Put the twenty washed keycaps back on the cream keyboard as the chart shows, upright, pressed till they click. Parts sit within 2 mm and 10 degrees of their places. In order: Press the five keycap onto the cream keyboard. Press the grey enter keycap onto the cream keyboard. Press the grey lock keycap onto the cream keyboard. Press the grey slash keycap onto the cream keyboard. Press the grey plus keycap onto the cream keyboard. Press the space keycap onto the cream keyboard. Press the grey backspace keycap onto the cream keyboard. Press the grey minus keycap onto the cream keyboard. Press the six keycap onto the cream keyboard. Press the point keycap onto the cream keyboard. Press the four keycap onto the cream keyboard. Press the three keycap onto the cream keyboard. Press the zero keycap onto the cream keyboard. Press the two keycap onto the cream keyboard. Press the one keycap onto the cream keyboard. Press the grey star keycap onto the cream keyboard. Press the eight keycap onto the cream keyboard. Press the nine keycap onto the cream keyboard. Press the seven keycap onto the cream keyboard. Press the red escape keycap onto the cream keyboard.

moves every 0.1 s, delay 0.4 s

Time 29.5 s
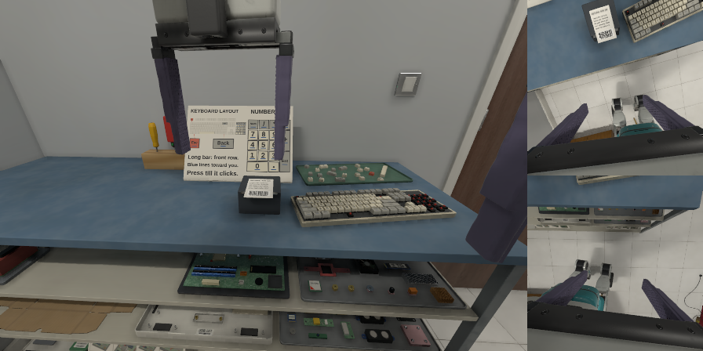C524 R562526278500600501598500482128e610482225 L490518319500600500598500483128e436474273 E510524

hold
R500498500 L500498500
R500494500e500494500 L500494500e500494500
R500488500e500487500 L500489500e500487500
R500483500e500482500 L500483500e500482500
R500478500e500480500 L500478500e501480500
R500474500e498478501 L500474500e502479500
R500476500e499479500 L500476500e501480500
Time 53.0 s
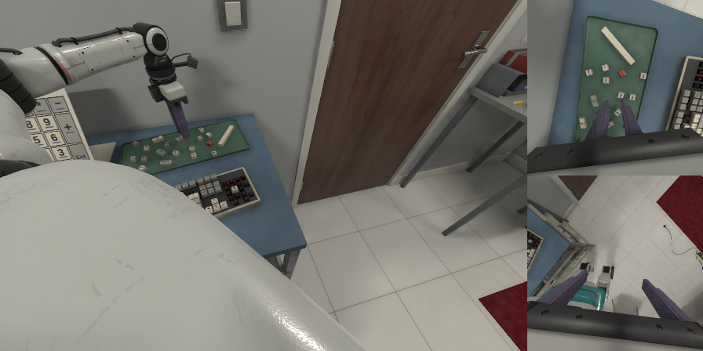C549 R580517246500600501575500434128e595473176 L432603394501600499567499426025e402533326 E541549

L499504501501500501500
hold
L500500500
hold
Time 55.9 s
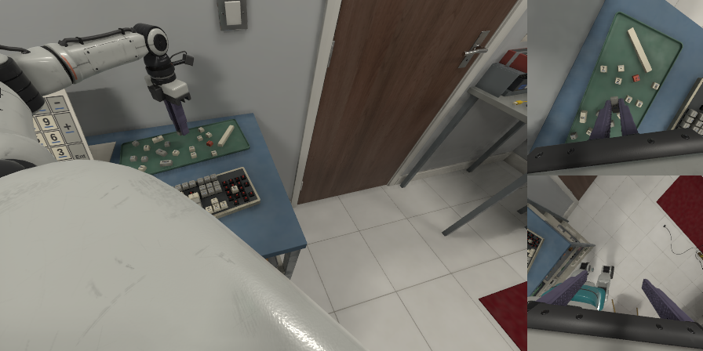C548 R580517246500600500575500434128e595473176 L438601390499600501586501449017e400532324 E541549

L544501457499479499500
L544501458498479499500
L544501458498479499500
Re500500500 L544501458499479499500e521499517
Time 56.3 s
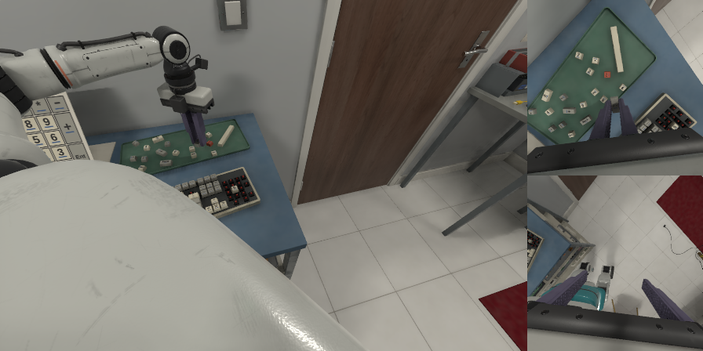C548 R580517246500600500575500434128e595473176 L456600372499600501598501479017e399532324 E541549

L543501459499479499500
L538503464499481499500
L531507469499484500500
L522509479499488500500
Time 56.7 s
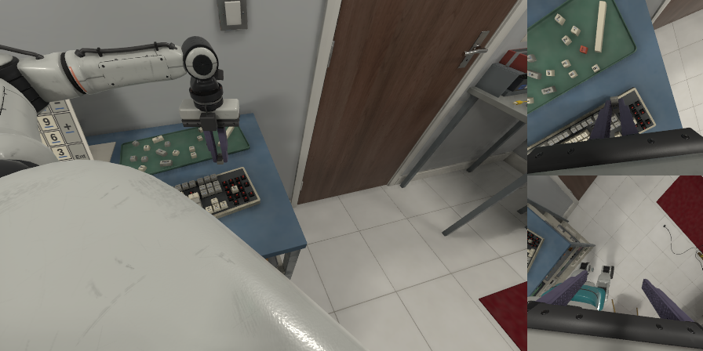C548 R580517246500600500575500434128e595473176 L475601354499600501599501511017e406532330 E541549

L513509488500492499500
L506506495
hold
L500500500499500500500
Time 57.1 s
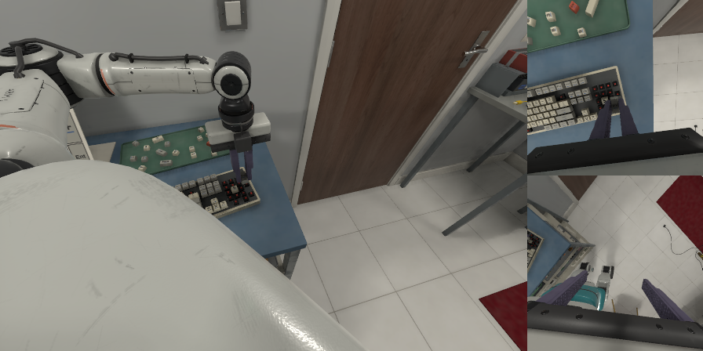C548 R580517246500600500575500434128e595473176 L491603339499600500593501536017e417533337 E541549

hold
L500500500
L500502500
L499508499
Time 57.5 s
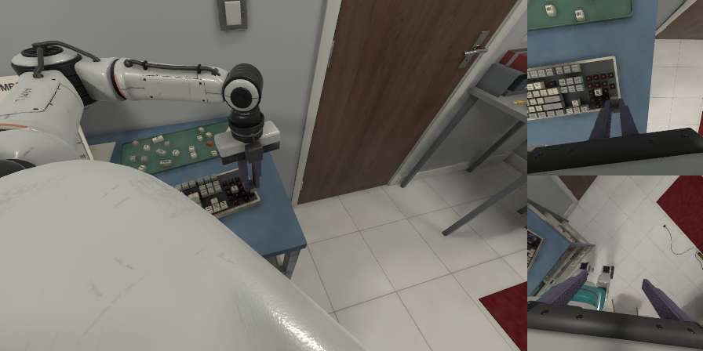C548 R580517246500600500575500434128e595473176 L493605337500600500591500541017e418534337 E541549

L499514499501500500500
L499513500
L500510500
L500506500
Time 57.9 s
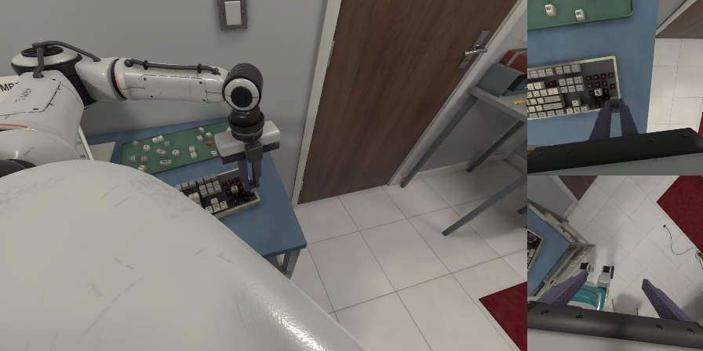C548 R580517246500600500575500434128e595473176 L493605337500600500591500541017e418534337 E541549

L500503500500500500510
L500501500500500500506
hold
hold
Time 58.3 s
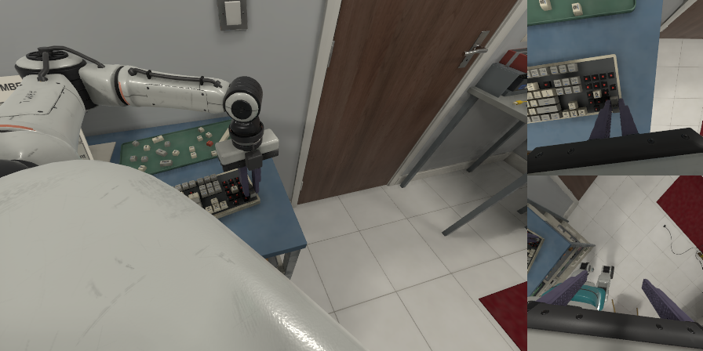C548 R580517246500600500575500434128e595473176 L493611337500600500591500541017e418536337 E541549

hold
hold
L500499500
L500495500
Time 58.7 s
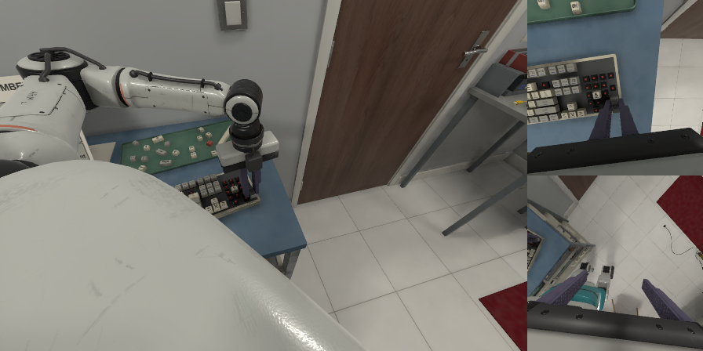C548 R580517246500600500575500434128e595473176 L493611337500600500591500541023e418536337 E541549

L500491501
L500493501
hold
L500500500
L500500500500500500483
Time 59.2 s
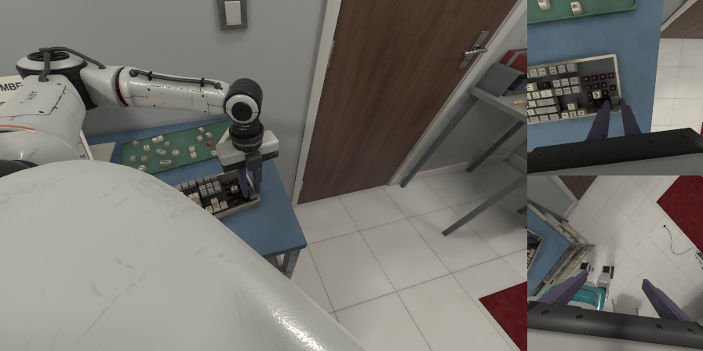C548 R580517246500600500575500434128e595473176 L493610337500600500591500541023e418535337 E541549

hold
hold
hold
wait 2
L500501500
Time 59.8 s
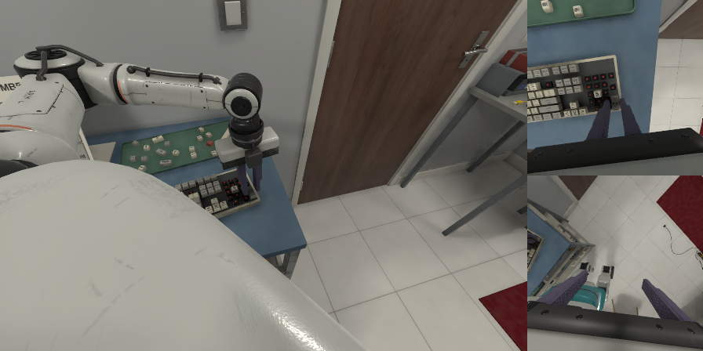C548 R580517246500600500575500434128e595473176 L493608337500600500591500541023e418535337 E541549

L500505500
L500509500
L500508500
hold
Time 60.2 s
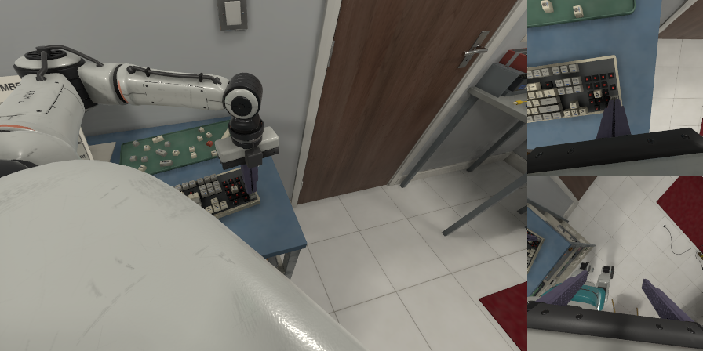C548 R580517246500600500575500434128e595473176 L493608337500600500591500541002e418535337 E541549

hold
L500494500500500500495
L498482501500500500523
L488479505501501500500
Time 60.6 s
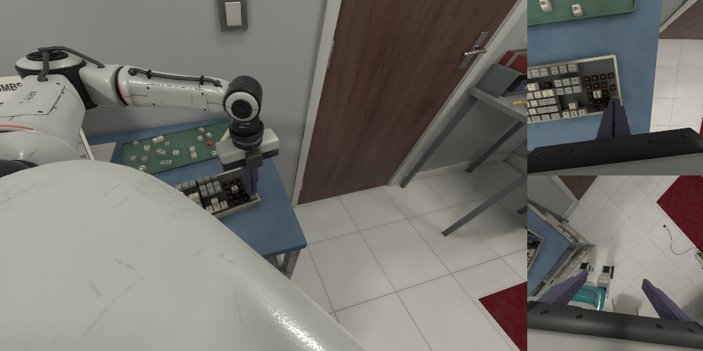C548 R580517246500600501575500434128e595474176 L493609338500600501591500541002e418536337 E541549

L476484509500502500500
L463490515500503500500
L453495520500504501500
L447499522500504501500
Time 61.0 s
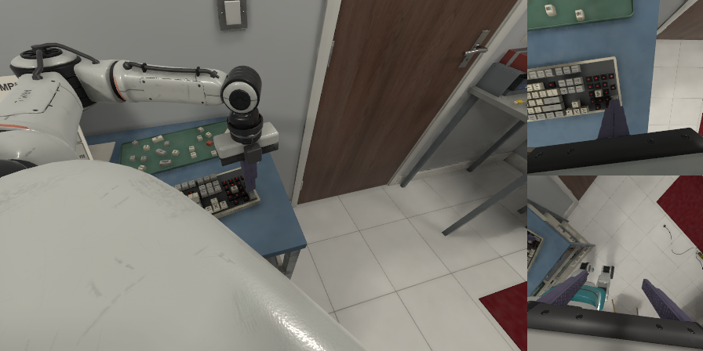C549 R580517246500600500575500434128e594473176 L491604338500600501592500540000e416534336 E541549

L444500523500504500500
L443500523500504500500
Re500500500 L443500524500504501500e475499468
L443500524500504501500e480501472
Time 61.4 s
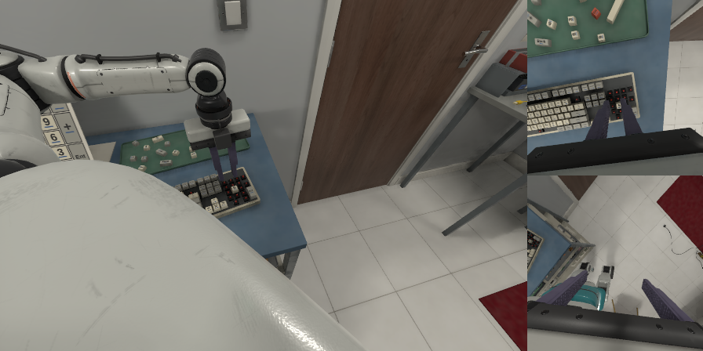C548 R580517246500600500575500434128e595473176 L471601346500600501594500535025e400532324 E541549

L444500524500504500500e484500475
L443500524500504501500e488499479
L443501524500504501500e492499485
L444503524500505501500e494498488
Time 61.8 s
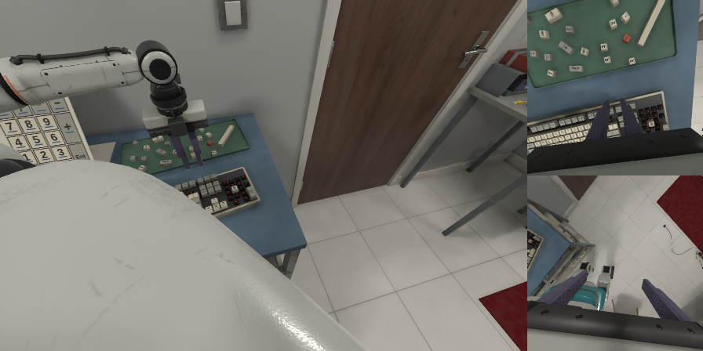C548 R580517246500600500575500434128e595473176 L446601357500600500596499530025e388531309 E541549

L446505523501504501500e497500495
L453511520501504501500
L462516516
L476517511500502501500
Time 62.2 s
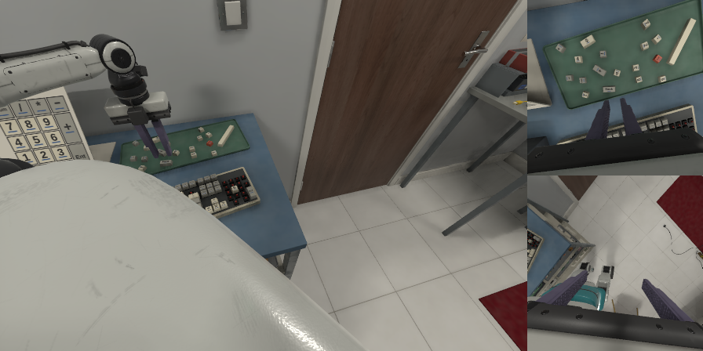C548 R580517246500600500575500434128e595473176 L421601367501600500597499523025e383530302 E541549

L489515506500502501500
L497509503
L500503501
hold
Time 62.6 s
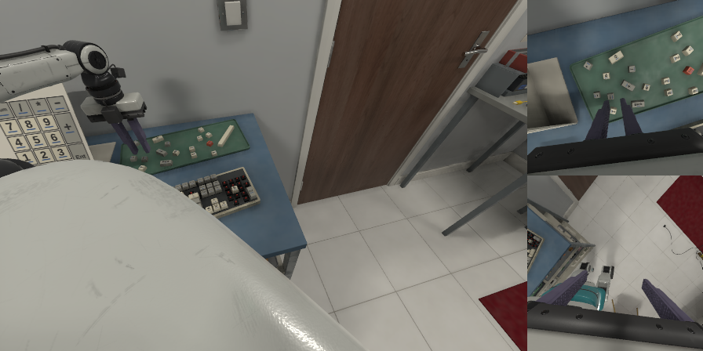C548 R580517246500600500575500434128e595473176 L404607373501600500598499519025e384530302 E541549

hold
L500509500
L500517500
L500516500
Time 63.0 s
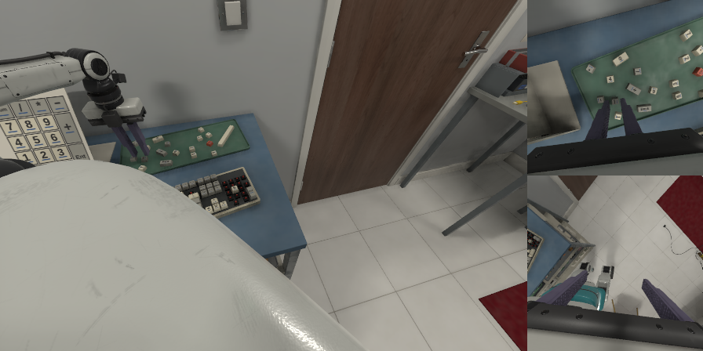C548 R580517246500600500575500434128e595473176 L403610374500600500598500518025e384530303 E541549

L500510500
L500505500
L500503500501500500484
hold
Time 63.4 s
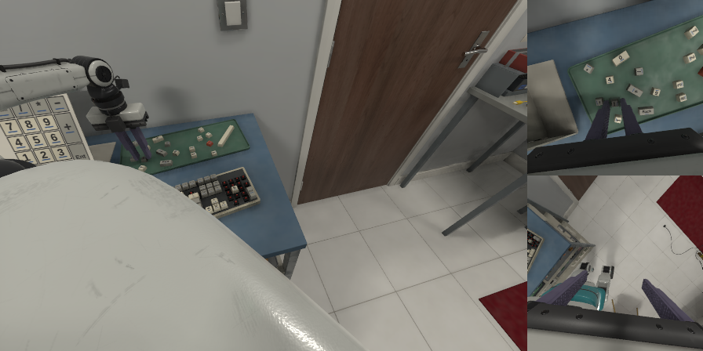C549 R580517246500600500575500434128e595473176 L403615374500600500598500518025e384530304 E541549

hold
hold
hold
hold
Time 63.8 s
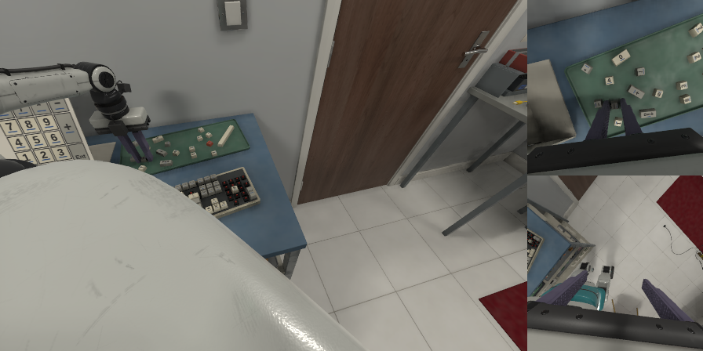C548 R580517246500600500575500434128e595473176 L403617374500600501598500518025e384530304 E541549

L500499500
L500490500
L501479500500502500500
L508473497500508500500
L519473493500515500500e498502497
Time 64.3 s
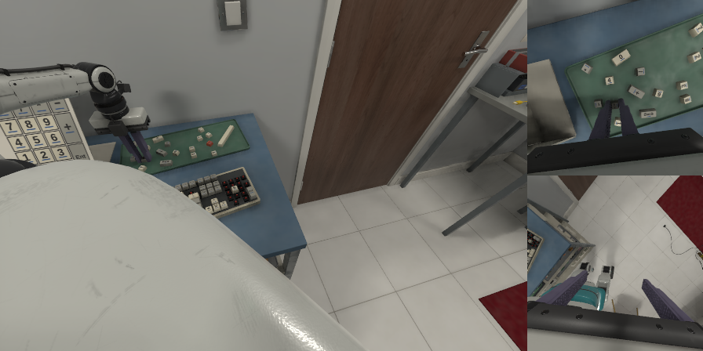C548 R580517246500600500575500434128e595473176 L403617374500600501598500518018e384530303 E541549

L534478487499521500500e499503498
L547483481499526500500e501501501
L557490477500530500500e503500506
L561496476499532500500e506501512
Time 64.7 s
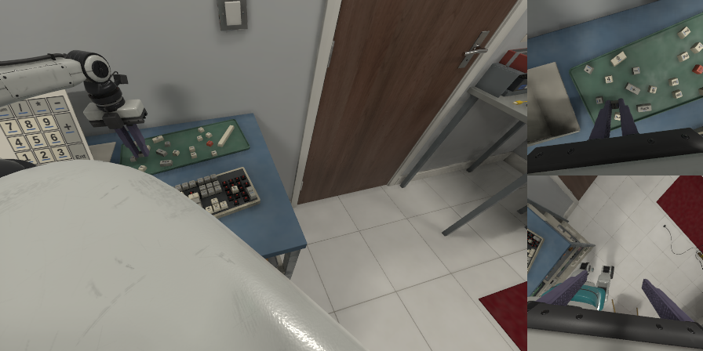C548 R580517246500600500575500434128e595473176 L406607373500600501600500510017e383530301 E541549

L562499475499532500500
L563501475499532499500
L563501475499531499500
L561501476499531499500
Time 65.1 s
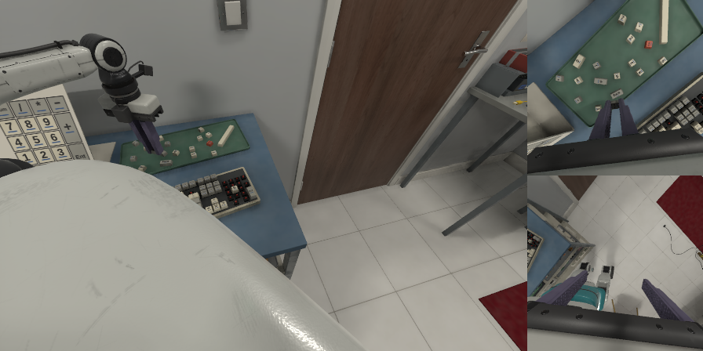C548 R580517246500600500575500434128e595473176 L427601365500600501595501469017e385531304 E541549

L554503478500528499500
L545506482500523499500
L531509487499517499500
L518510492499511500500
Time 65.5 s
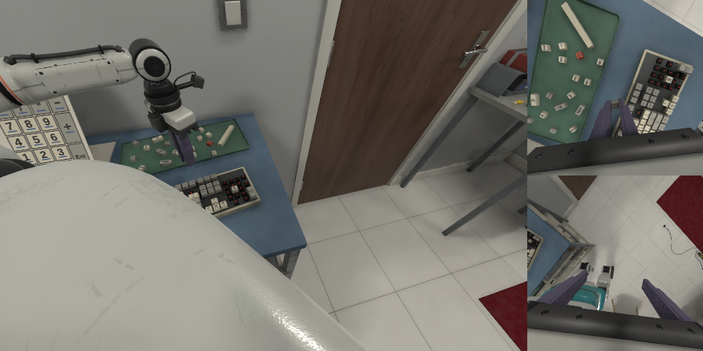C548 R580517246500600500575500434128e595473176 L455601354500600501569501428017e393531316 E541549

L508506497500505500500
L503502499
hold
hold
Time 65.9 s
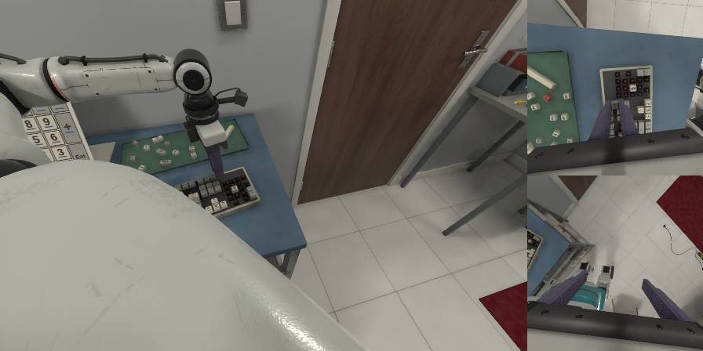C548 R580517246500600500575500434128e594473176 L472604347500600500543500410017e401532325 E541549

L499507501
L499514501500501500500
L500513500
L500509500
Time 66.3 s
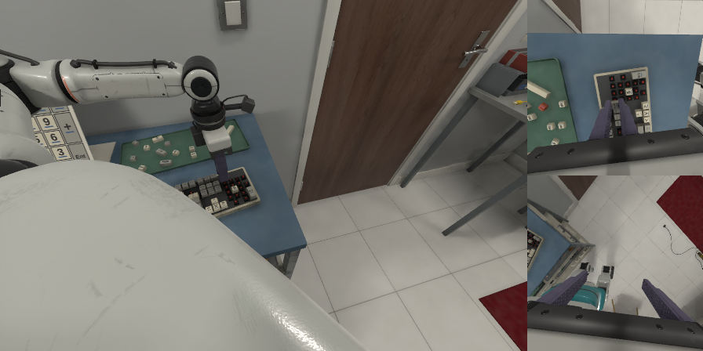C548 R580517246500600500575500434128e595473176 L473605347500600500541500409017e401532325 E541549

L500506500
L500503500500500500510
L500501500500500500505
hold
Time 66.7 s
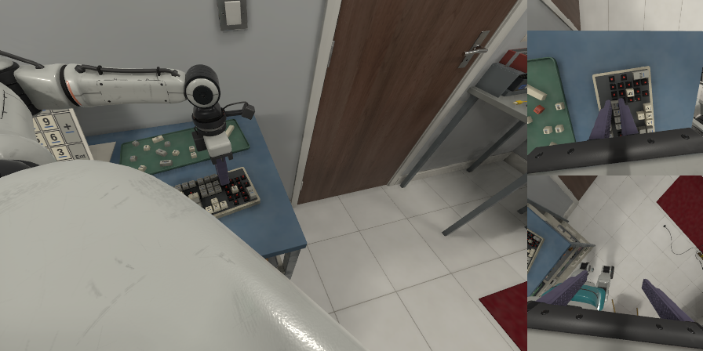C549 R580517246500600500575500434128e595473176 L473610347500600500540500408017e402533326 E541549

hold
hold
hold
hold
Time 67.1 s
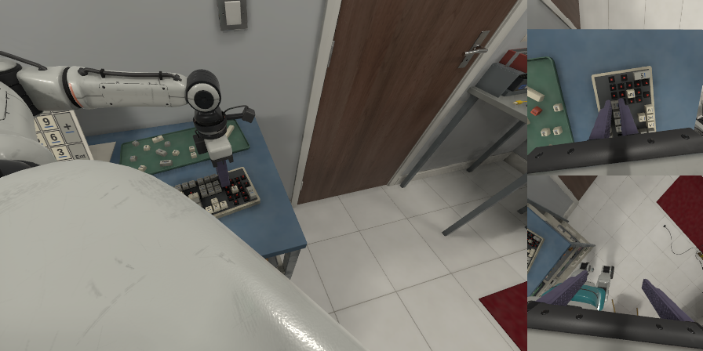C548 R580517246500600500575500434128e595473176 L473611347500600500540500408028e402533326 E541549

hold
hold
hold
L500499500
L500495500
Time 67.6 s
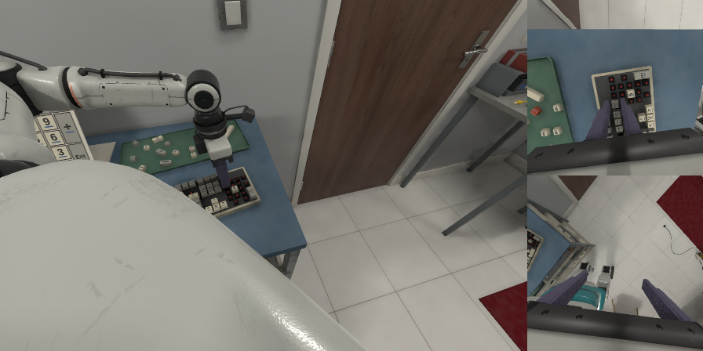C548 R580517246500600500575500434128e595473176 L473611347500600500540500408022e402533326 E541549

L500491500
L500494500
L499498500
hold
L500500500500500500484
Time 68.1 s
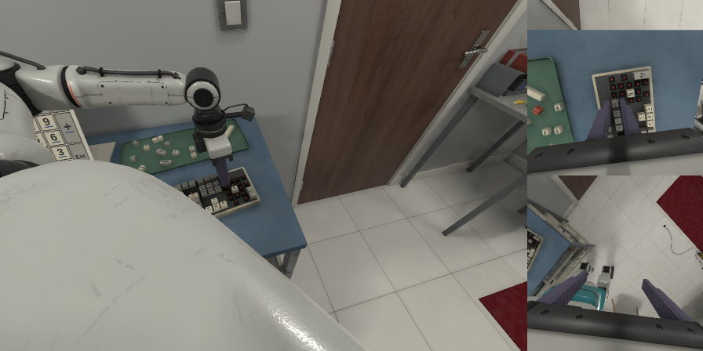C548 R580517246500600500575500434128e595473176 L473609347500600500540500408022e401533325 E541549

hold
hold
hold
hold
hold
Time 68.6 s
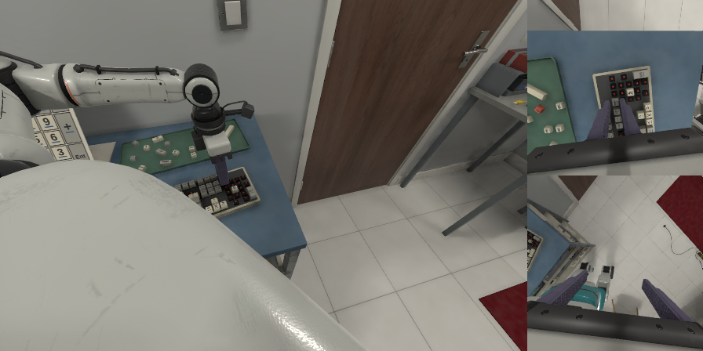C548 R580517246500600500575500434128e595473176 L473608347500600500540500408022e401533325 E541549

L500503500
L500508500
L500508500
L500507501
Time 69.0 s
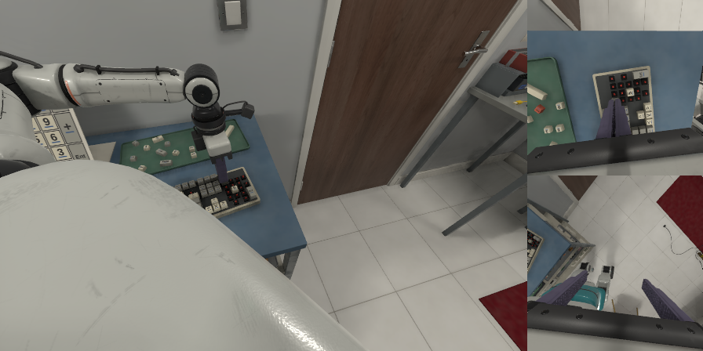C548 R580517246500600500575500434128e595473176 L473608347500600500540500408003e401533325 E541549

hold
hold
hold
L500494500
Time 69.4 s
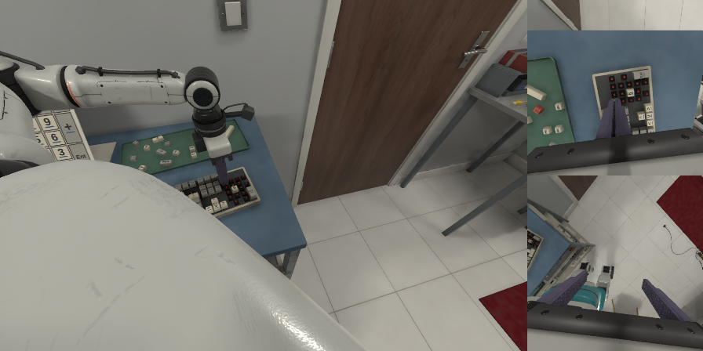C548 R580517246500600501575500434128e595474176 L473609347500600501540501408003e401533326 E541549

L498482502500499500522
L489478509500492499500
L478483517500485500500
L467491527500478500500
L459496535500473500500
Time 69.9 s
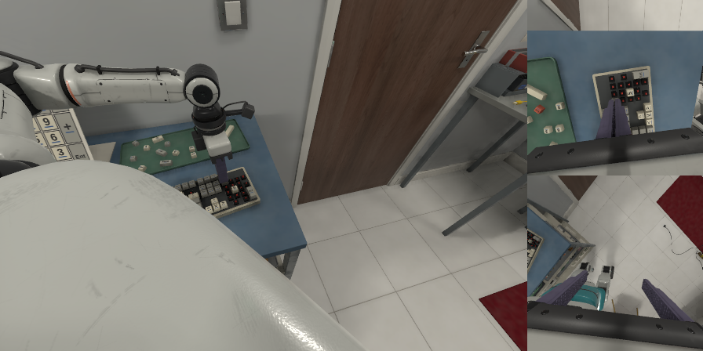C549 R580517246500600500575500434128e595473176 L473606347500600500541500409003e401532325 E541549

L453498539500469500500
L451499541500468500500
Re500500499 L450500542500468501500e495503494
L450501542500468501500
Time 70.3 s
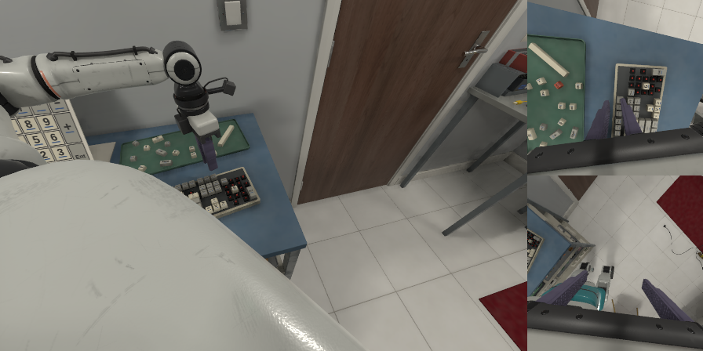C549 R580517246500600500575500434128e595473176 L459601358501600500567500426025e395531319 E541549

L450502542501467501500
L451505540501468501500
L459511536501472501500
L467516529501477501500
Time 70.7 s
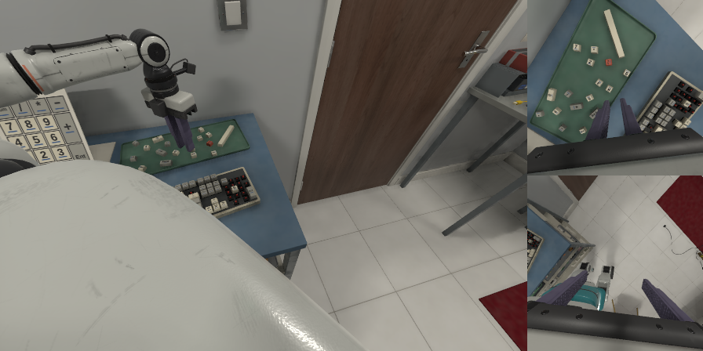C548 R580517246500600501575500434128e595473176 L437601376501600499594499466025e392531316 E541549

L479518518501483501500
L490516510501488501500
L497510505501494501500
hold
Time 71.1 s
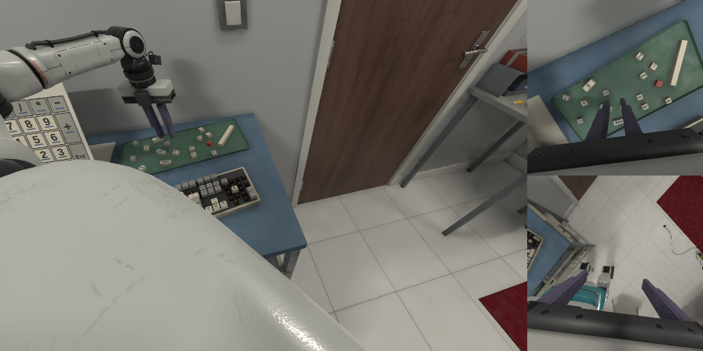C548 R580517246500600501575500434128e595473176 L419605391501600499600499509025e396532320 E541549

L500500500
hold
L500501500
L501509499
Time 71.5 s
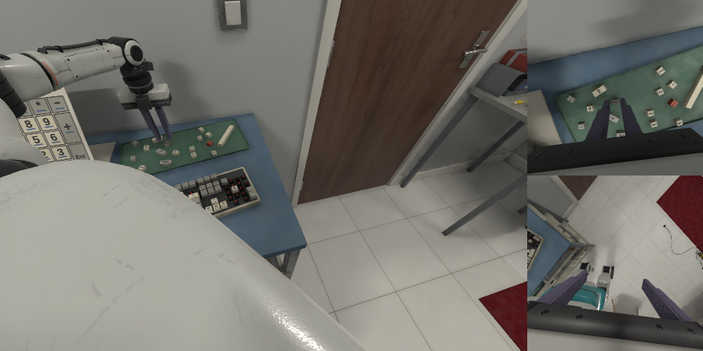C548 R580517246500600500575500434128e595473176 L416610394500600500598500520025e397532322 E541549

L501517498
L501516499
L500510500
L500505500
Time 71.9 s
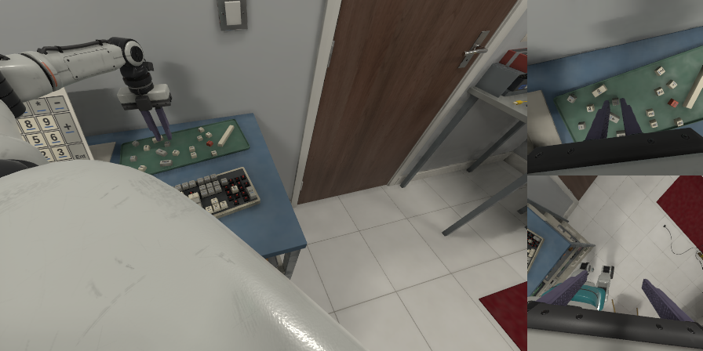C548 R580517246500600500575500434128e595473176 L416611394500600500598500520025e397532322 E541549

L500503500500500500484
hold
hold
hold
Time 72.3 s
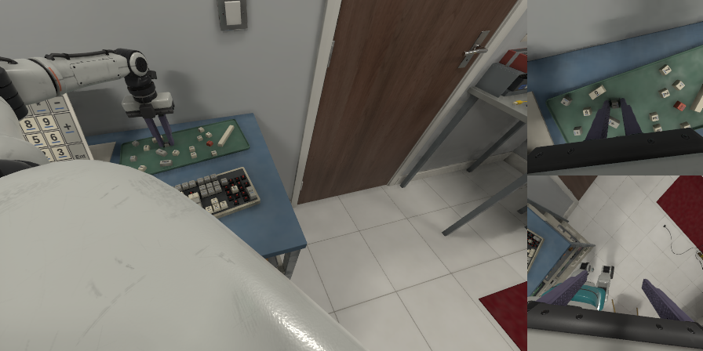C548 R580517246500600500575500434128e595473176 L416616393500600500598500520025e398533322 E541549

L501498500
L500489500
L501479500500501500500
L507474495500508500500
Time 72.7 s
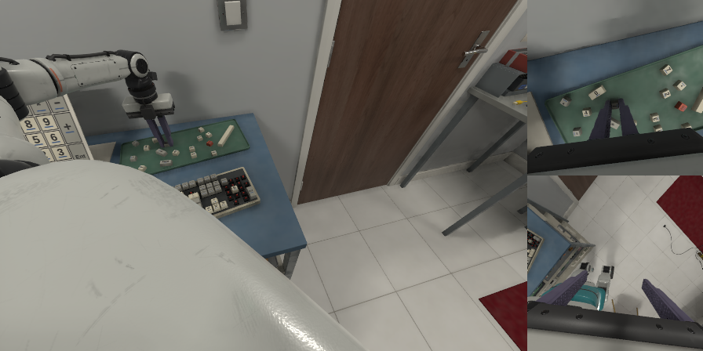C548 R580517246500600500575500434128e595473176 L416616393500600500598500520017e398533322 E541549

L516473488500516500500
L529477477500522500500
L542483469499527500500
L550490464499530500500
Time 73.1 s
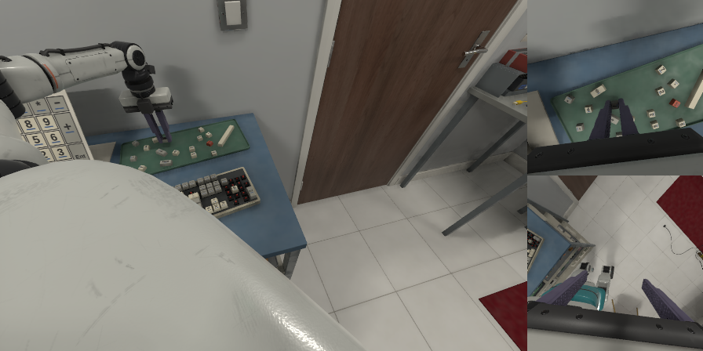C548 R580517246500600500575500434128e595473176 L417609393500600501599500515017e397532321 E541549

L554496461499532500500
L555500459499532500500
L555501459498532499500
L555501459498533499500
